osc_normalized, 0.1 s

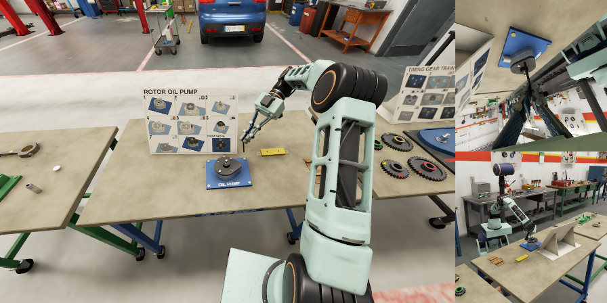R 463 178 170, -69 46 -55, -56 -83 0, 5. Base. Head 12 48. Camera -1 152 602, 65 14 -74, 21 -98 0

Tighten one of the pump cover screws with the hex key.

[-0.007, 0.023, 0.002, 0.013, 0.019, 0.033, 1.00, 0.000, 0.000, 0.000, 0.000, 0.000]
